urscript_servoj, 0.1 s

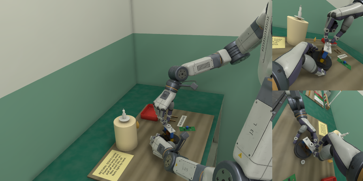R joints 30 40 -58 99 60 -50 -25, 465 -101 115, 1 -1 -100, 38 92 0, 7, tips 15 30 124, 16 60 125, 6 44 65, -9 41 57, -21 41 53. L joints 12 19 -57 68 -11 15 92, 440 -60 36, -2 -87 -50, -97 14 -20, 88, tips 15 5 124, 21 -98 126, 4 -98 124, -12 -99 121, -28 -98 106. Torso joints 868. Base. Camera 181 748 696, 40 -81 -43, -91 -42 -6
servoj([0.5163, 0.6911, -1.0074, 1.7234, 1.0500, -0.8658, -0.4433]) # right
rq_move(237) # right
set_thumb([0.015, 0.030, 0.124]) # right
set_index([0.016, 0.060, 0.125]) # right
set_middle([0.006, 0.044, 0.065]) # right
set_ring([-0.009, 0.041, 0.057]) # right
set_little([-0.021, 0.041, 0.053]) # right
servoj([0.2125, 0.3244, -0.9979, 1.1882, -0.1958, 0.2650, 1.6123]) # left
rq_move(21) # left
set_thumb([0.015, 0.005, 0.124]) # left
set_index([0.021, -0.098, 0.126]) # left
set_middle([0.004, -0.098, 0.124]) # left
set_ring([-0.012, -0.099, 0.121]) # left
set_little([-0.028, -0.098, 0.106]) # left
set_torso([0.868])
set_base([0.000, 0.000, 0.0000])

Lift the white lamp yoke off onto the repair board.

servoj([0.5735, 0.6999, -1.0526, 1.6877, 1.1881, -0.8724, -0.5989]) # right
rq_move(255) # right
set_thumb([0.017, 0.046, 0.120]) # right
set_index([0.018, 0.046, 0.121]) # right
set_middle([0.006, 0.044, 0.063]) # right
set_ring([-0.010, 0.041, 0.057]) # right
set_little([-0.021, 0.041, 0.052]) # right
servoj([0.2124, 0.3252, -0.9985, 1.1897, -0.1958, 0.2639, 1.6128]) # left
set_thumb([0.015, 0.004, 0.125]) # left
set_middle([0.004, -0.098, 0.125]) # left
set_little([-0.028, -0.099, 0.105]) # left
set_base([0.000, 0.000, -0.0004])
